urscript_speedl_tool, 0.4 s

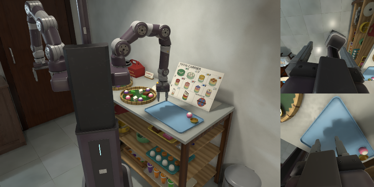R 147 705 1372, -1 100 0, 100 1 4, 50. L -717 521 1406, 0 100 0, 90 0 44, 94. Base. Camera 790, -1 43 90, 100 3 0

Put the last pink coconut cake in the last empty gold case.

speedl(in_tool([-0.136, 0.176, -0.002, -0.01, 0.02, -0.06]), a=5) # right
rq_move(120) # right
speedl(in_tool([-0.002, 0.001, -0.001, 0.00, 0.00, 0.00]), a=5) # left
rq_move(0) # left
set_base([0.000, 0.000, 0.000])
